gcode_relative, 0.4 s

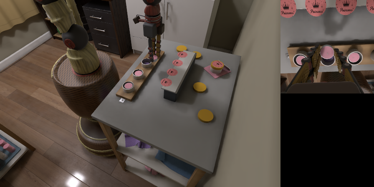R 434 -54 93, 1 0 -100, -38 -93 0, 36. Base. Camera 476 -729 601, -12 64 -76, 99 10 -7

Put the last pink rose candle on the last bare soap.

G91 G1 X-31.5 Y12.4 Z-10.7 A0.0 B0.0 C0.0 S32.5
